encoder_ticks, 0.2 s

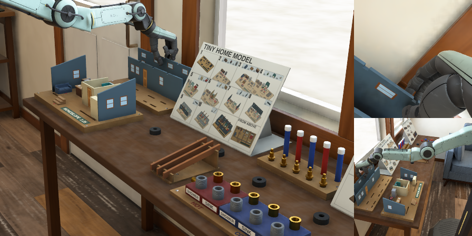R joints -72 57 32 -11 -46 16, 353 809 122, 6 11 -99, 49 86 12, 14, tips 19 40 149, 30 73 150, 8 73 150, -13 48 79. Torso joints 648. Base. Camera 1340 -1194 721, -39 85 -36, 91 42 2
1229,2696,2418,1925,1521,2228,14,19,40,149,30,73,150,8,73,150,-13,48,79,648,0,0,2048

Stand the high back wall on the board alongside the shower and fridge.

1228,2696,2418,1925,1520,2229,5,19,44,149,30,67,150,8,68,150,-13,48,79,648,0,0,2048
